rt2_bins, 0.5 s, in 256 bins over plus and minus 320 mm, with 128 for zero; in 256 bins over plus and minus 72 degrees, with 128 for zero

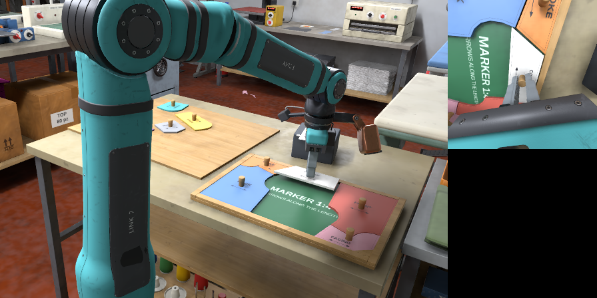R 547 -246 846, -1 0 -100, 98 18 -1, 14. Camera -429 -352 1322, 86 30 -41, 35 -94 5

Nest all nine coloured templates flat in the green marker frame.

0 128 128 126 127 128 127 255
